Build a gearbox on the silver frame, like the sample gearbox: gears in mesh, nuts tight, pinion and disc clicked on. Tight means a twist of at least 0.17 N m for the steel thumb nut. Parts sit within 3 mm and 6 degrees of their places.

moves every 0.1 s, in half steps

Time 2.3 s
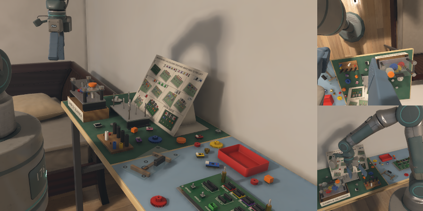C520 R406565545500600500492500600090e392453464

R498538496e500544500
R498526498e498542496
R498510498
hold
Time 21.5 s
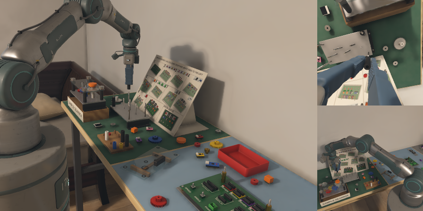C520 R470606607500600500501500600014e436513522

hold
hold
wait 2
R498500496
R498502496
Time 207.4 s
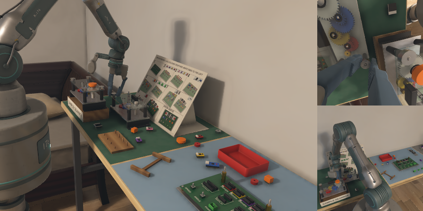C520 R449618595486599501401486507022e414483547

R502496512500610502500
R504496511500610502500
R506496510500610500500
R508496509502608499500
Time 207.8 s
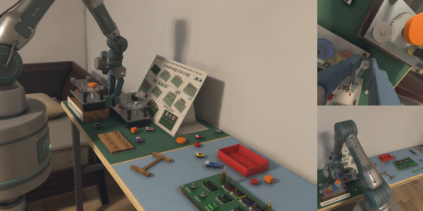C520 R450618597490599511438486577022e414482545

R510498507501608499500
R512498503500606500500
R510498502500590500500
R508498500500568498500
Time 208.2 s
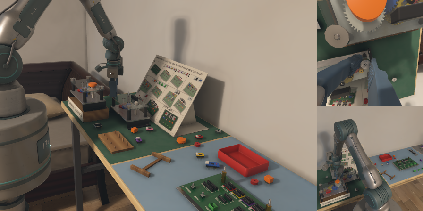C520 R452618598500599514503486599022e412480544

R504496498500538498500
hold
hold
hold
R500496500502494500514
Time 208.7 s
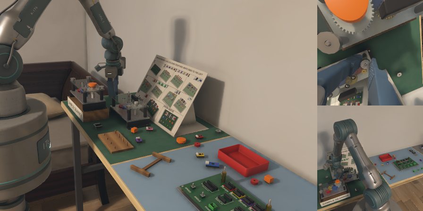C520 R453618598502599514514486598022e411480544

R498496502502484500508
R494496503500460500500
R490496499500434498500
R488496496500410500500
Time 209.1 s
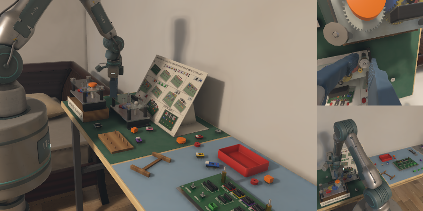C520 R452617599498599514487486598030e412480544

R485496492500394500500
R484498491502388501500
R486498488502386501500
R489498485500384500500
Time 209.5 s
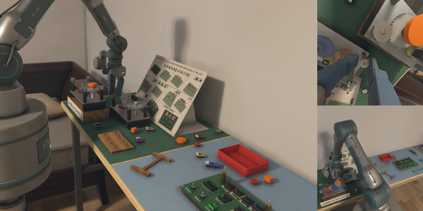C520 R449617598488599509421485559030e413482545

R493498483500384500500
R494498483500386500500
R498496482500386500500
R502496482500386500500
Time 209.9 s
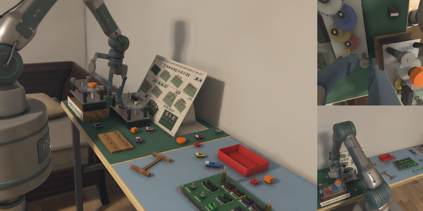C520 R448617594486599498403485479030e414483547

R506498483500386498500
R508498486501386498500
R511498488498386499500
R513498491499386499500
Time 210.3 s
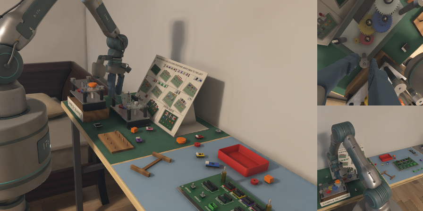C520 R450617592492599488451486414030e413484549

R513498495499386498500
R513496496502386499500
R512496499502390500500
R510496501500406498500
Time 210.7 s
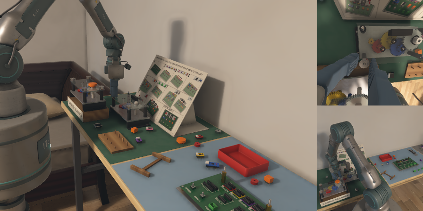C520 R453617591502599487521486403030e411483549

R507496504501430498500
R503496504501462498500
hold
R497498498500498500500
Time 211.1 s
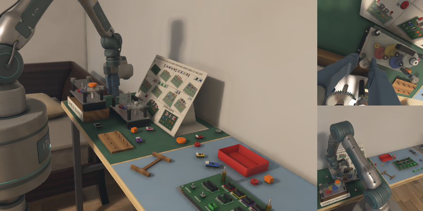C520 R455617592508599489560486421030e409482549

hold
hold
R498498499501502498485
R497498500501504498500
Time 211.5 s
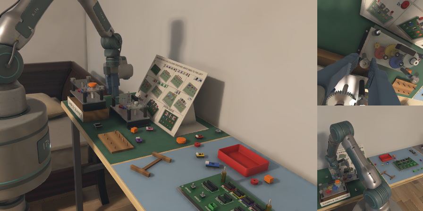C520 R455617592508599489560486421030e409482549

R494498501500516500500
R495498496500534500500
R493498495500556500500
R491498495500576500500
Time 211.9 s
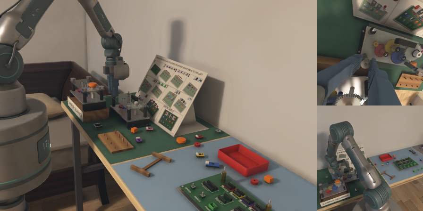C520 R454617592507599488545486412022e410483550

R489498495500594500504
R488498499500604500500
R488498501500610502500
R488498503500610502500
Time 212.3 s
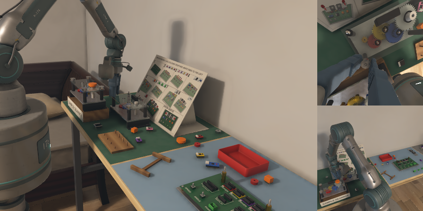C520 R451617592495599487468486406022e412484550

R489498506500610500500
R491498508500610500500
R492498509498612501500
R494498511499612502500
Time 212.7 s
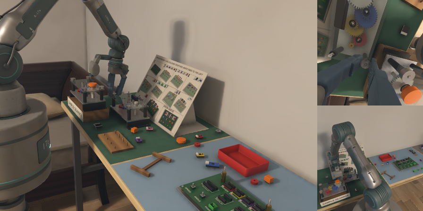C520 R449618594487599494410486458022e414484549

R497498512500610500500
R499498512500610500500
R502498512500610500500
R504498511502610500500
